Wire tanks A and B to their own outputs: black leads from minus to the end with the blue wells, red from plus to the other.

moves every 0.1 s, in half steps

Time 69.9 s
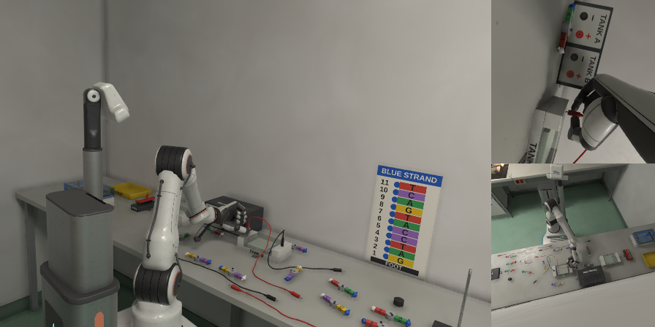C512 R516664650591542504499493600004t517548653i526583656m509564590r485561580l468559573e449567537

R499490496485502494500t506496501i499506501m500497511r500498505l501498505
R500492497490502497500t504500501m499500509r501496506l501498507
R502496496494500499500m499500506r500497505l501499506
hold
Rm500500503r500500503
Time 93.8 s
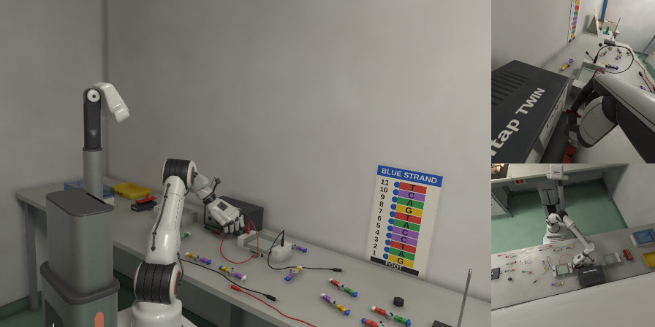C512 R498675669523592533581501441000t525552655i526578657m510564589r486561579l469559572e448583566

R500492500491502507500t501512495i502489494m500499501r500500501l501500501
R501492502489502509500t502518491i503484490m500499502
R502494503489502509500t503522488i505480487m500500501
R504494505494500505500t503523488i503477485
R502496506t505525486i501474482r499500499
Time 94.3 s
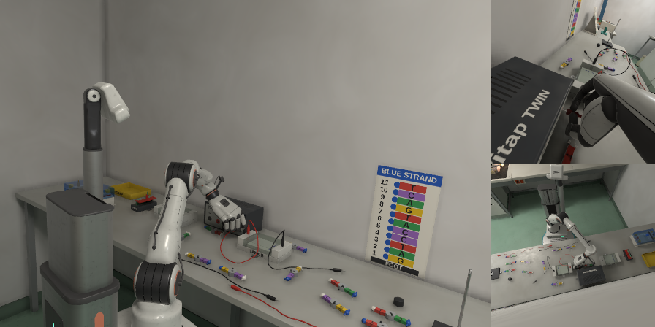C512 R498674669518595524580501439000t523553654i526579657m509564590r486561580l469559573e449586570

R505498503m500500499l500500499
R507498505i506474482
Rt507528483i507472480
Rt507529482i507471479
hold
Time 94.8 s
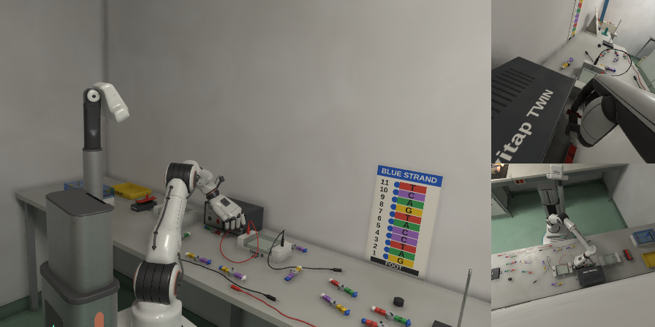C512 R499674670518595524580501440000t523553655i526579657m510564589r485561579l469559572e450587571

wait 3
R504498499
R507498502500502500500
R508498507500504500500
R509498508500504500500
R512498509500504500500
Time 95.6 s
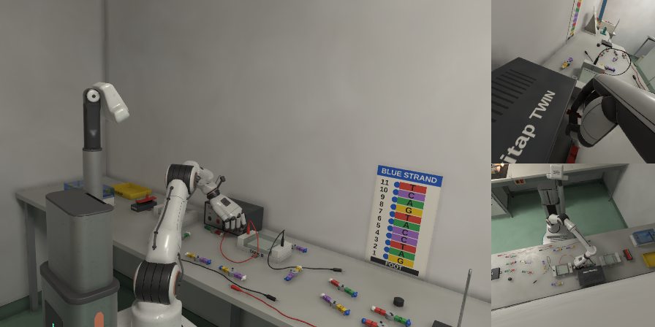C512 R499674671518596524579501438000t523553655i526579657m510564589r485561579l469559572e450589573

R513498510502504499500
R513498513502504499500
R513498513500504500500
R514496515
R513496513500502500500
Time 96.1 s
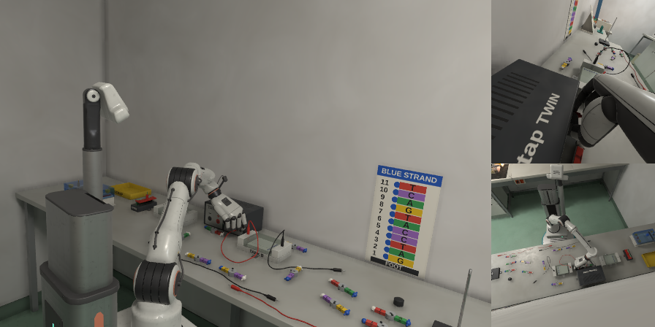C512 R501674673519596523576501435000t522554654i526579657m510564589r485561579l469559572e451592575

R513494513
hold
Rt508528483
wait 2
R507496502t504515493i503484491
R502498496t501500500i500499500
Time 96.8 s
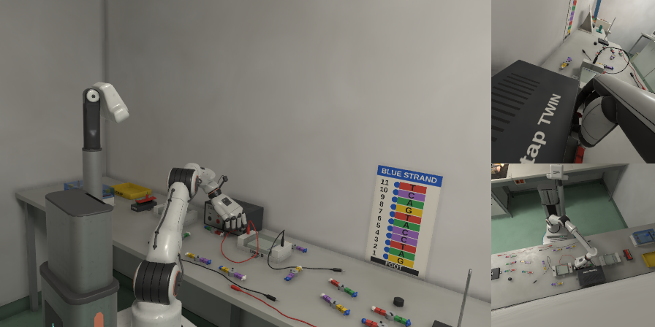C512 R501674673519595523575501434000t520554654i526579658m510564589r485561579l469559572e451592576

R501498494t500499500i500501500
Rt501498500i500502500
R499498496i500502500
R499492496502500499500t501498500i500503500
R497478492506500495500t502491500i499509499m500499506r500500504l501498504
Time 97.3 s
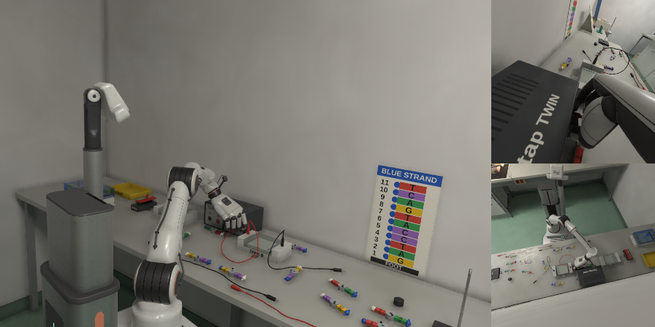C512 R501674672520595523576500435001t521551654i526582658m510564589r485561579l469559572e451591575

R493462488513500490500t503488500i499509499m500499508r500498505
R487440480517500489500t503493500m499499508r500497510l501497508
R482424471515500490500t502499501m499500508l500499505
R479412460511502494500m500499508r500500505l500500504
R480412452506502498500m500500503r500500503l501500502
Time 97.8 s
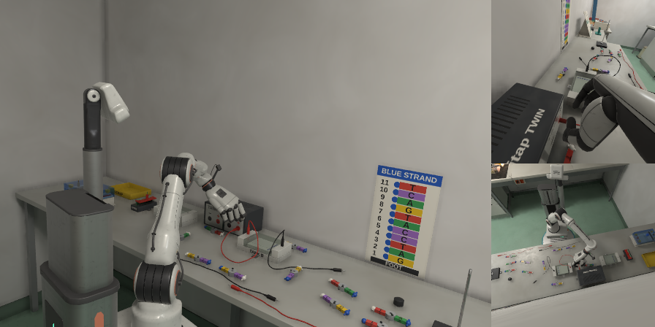C512 R497657667527589535576503435013t524542655i525591657m509562602r486558590l469556581e447579561

R494412444504504499500m500500503r500500503l501500502
R508414435506506501500m500500502l501500502
R520418431506510501500r500499502l501500502
R529422429506512501500
R539430429504514499500l501499501
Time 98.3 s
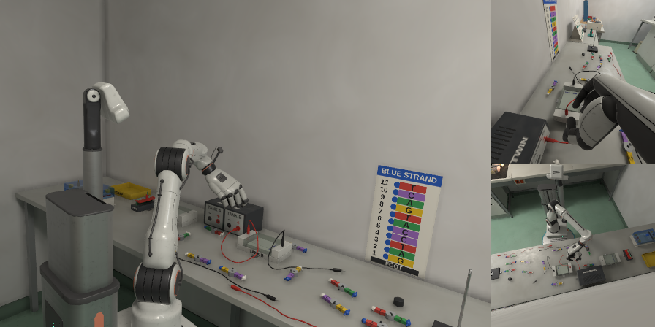C512 R500634650530587540572507431012t524543655i525591657m509562605r486557594l470556584e447568542

R549434429503516500500l500499501
R564446435503520500500
R576456438503524500500
R585468444503526500500
R589476448500526500500
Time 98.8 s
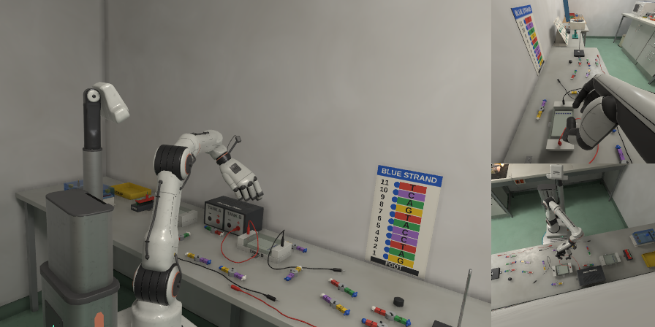C512 R518620633536585537558511419012t524543655i525591657m509562605r486557594l469555584e450565533

R596486453498528501500
R599492458500530500500
R599496461500528500500
R600498462500528500500
R599504464500526500500
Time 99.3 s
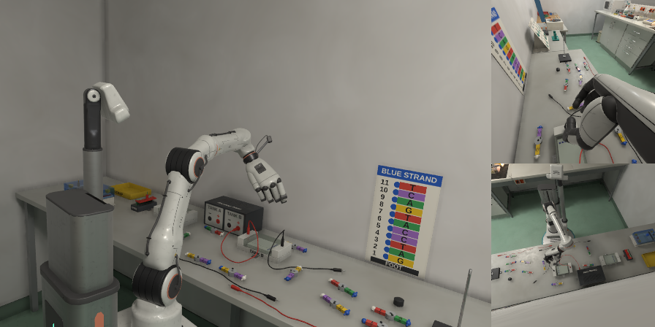C512 R545618621543586527535512407012t524543655i525591657m509562605r486557594l469555584e459569540

R599508464500526500500
R597518465500524500500
R593530466498524501500
R588546469497522502500
R582558472495520504500
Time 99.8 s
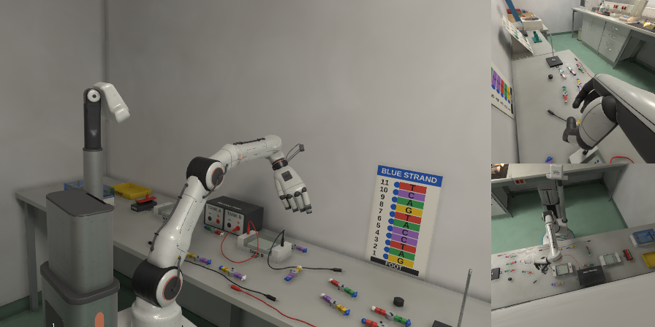C512 R571625612546588515512511401012t524543655i525591657m509562605r486557594l469555584e474578551

R570570476494518505500
R562580479492516506500
R553588484492514506500
R546592487493512508500
R540596489493510508500
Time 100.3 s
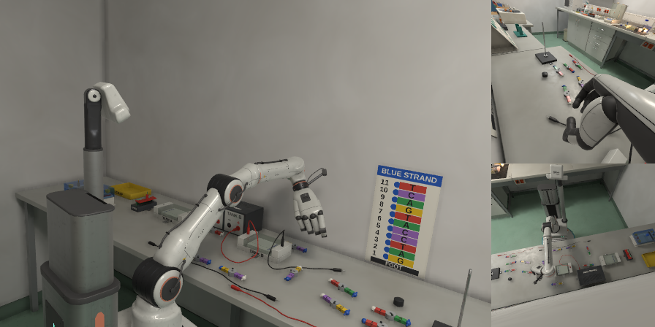C512 R588648606540592502496504400012t524543655i525591657m509562605r486557594l469555584e490594561

R537594489493510508500
R528572491497508505500
R519546492498506501500
R508520497500502500500
hold
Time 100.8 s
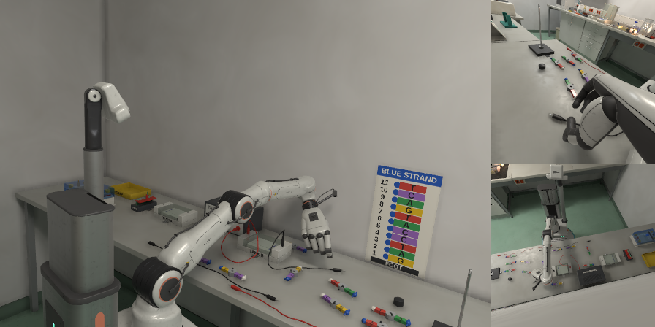C512 R594666604536593496489500401012t524543655i525591657m509562605r486557594l469555584e498608565

hold
hold
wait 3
R497500500
hold
hold
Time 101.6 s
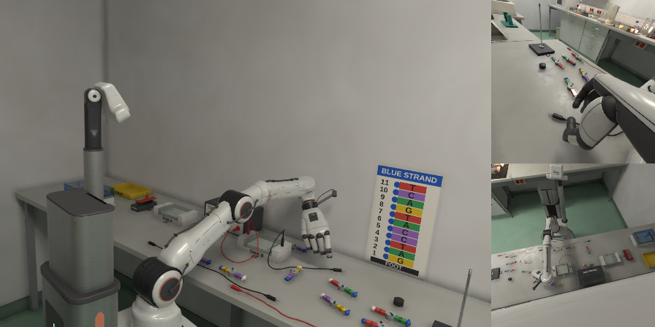C512 R594666604536593497490500401012t524543655i525591657m509562605r486557594l469555584e498608565

hold
R510508497
R525518496
R535532496498498501500
R538538496
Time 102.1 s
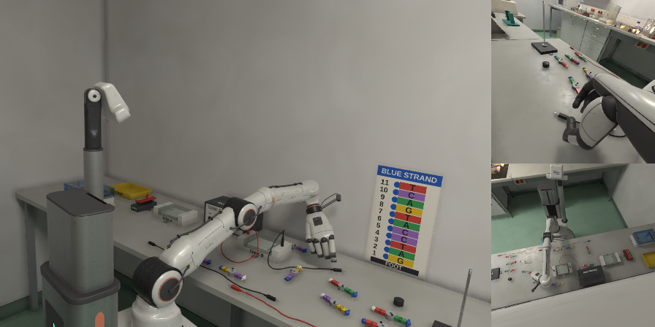C512 R599670604535593496490500401012t524543655i525591657m509562605r486557594l469555584e502614567

R530542497500496500500
R520542497
R510530500
R503520500
R499506498502500499500
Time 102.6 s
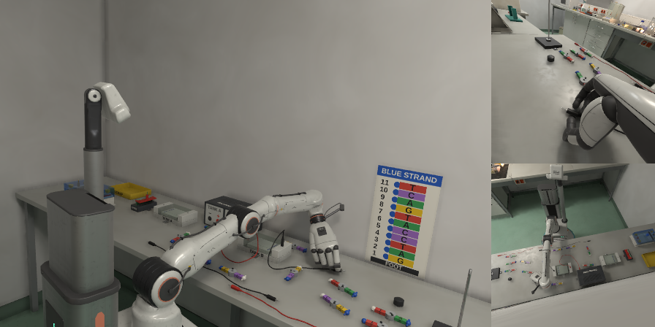C512 R604681604535593496492499400012t524543655i525591657m509562605r486557594l469555584e505622567

hold
R499498498
hold
hold
hold
R499502498
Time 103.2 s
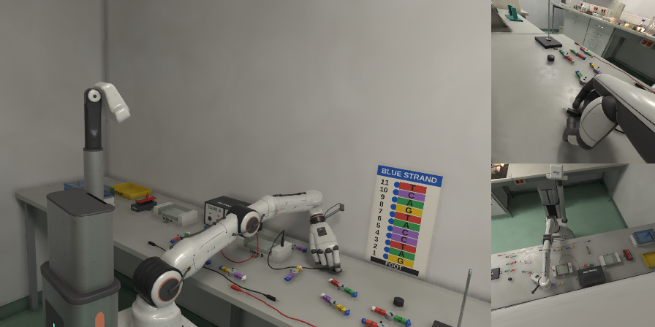C512 R604681604535593497492500400012t524543655i525591657m509562605r486557594l469555584e505621567

R499506498
R499510498
R499508498
R499508498
R499508498
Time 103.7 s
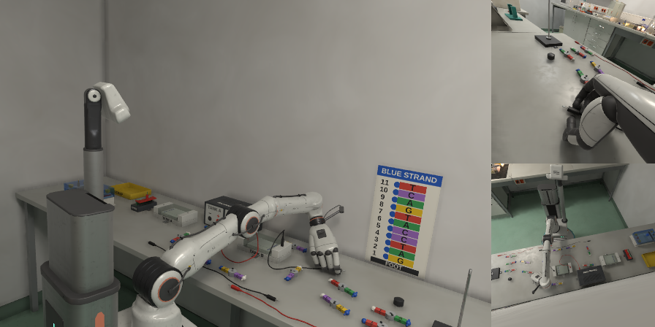C512 R604683604536593497492500400012t525543655i525591656m509562605r486557594l469555584e505621567

R499498498
hold
hold
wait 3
Rt500505500i500495500
hold
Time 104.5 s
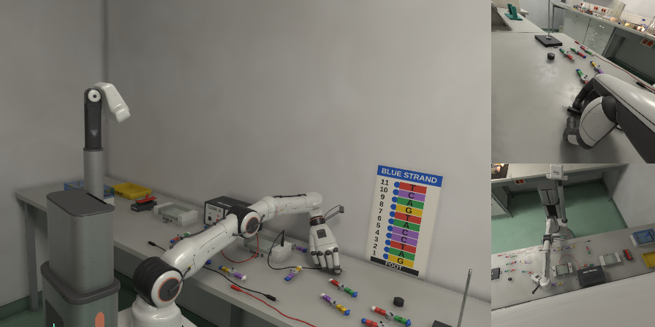C512 R604683604535593497492500400009t525545655i525588657m509562605r486557594l469555584e505622567

R498500497i501495500
Rt500503500i501495500
R499500498i501495500
Rt499502500i500495500
Rt500503500i500495500
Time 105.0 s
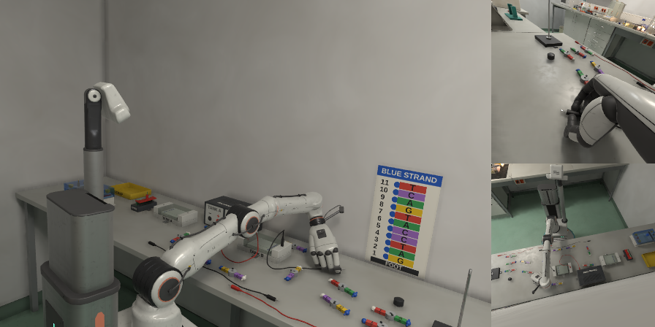C512 R604683604535593497492500400001t525549655i526581657m509562605r486557594l469555584e505621567

Rt499503500i500495500
R499502498t500499500i500499500
Rt500503498i501496497m500500499r500501499l501501499
R499502498t501508496i502492495m500500496r500500496l501501497
R499500498t501512494i502488493m500500495l501501496
Rt501511495i502490495m500500495r500500496l501501496
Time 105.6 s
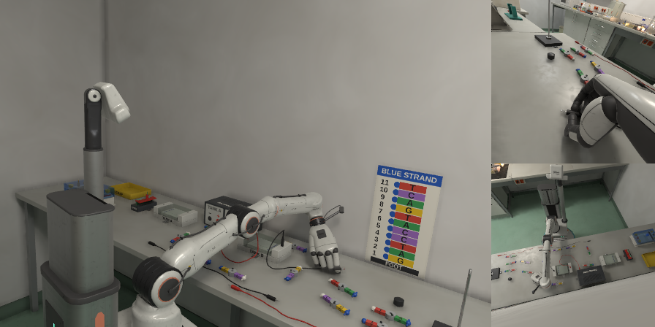C512 R604683604535593497492500400000t525551654i526578656m509562601r486557591l470556582e505622567

Rt501510496m500500495r500500496l501501496
Rt500506498i501494498m500500496r500501496
Rt500505499i500496499m500500496r500501496l500501497
Rm500500496r500501496l500501497
Rt501505498i501495498m500500496r500501496l500501497
